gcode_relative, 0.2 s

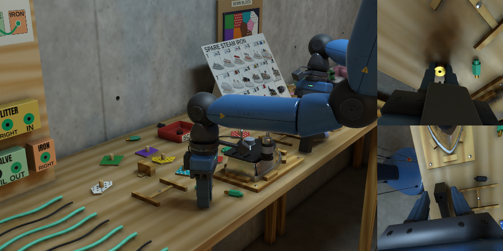R 465 -76 95, -5 26 -96, 98 17 0, 48. L 424 366 15, 0 0 -100, 62 -79 0, 24. Base. Camera -308 1007 536, 73 -60 -33, -64 -77 -2

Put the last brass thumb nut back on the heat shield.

T2 G91 G1 X-0.2 Y0.3 Z-0.1 A0.0 B0.0 C0.0 S15.7
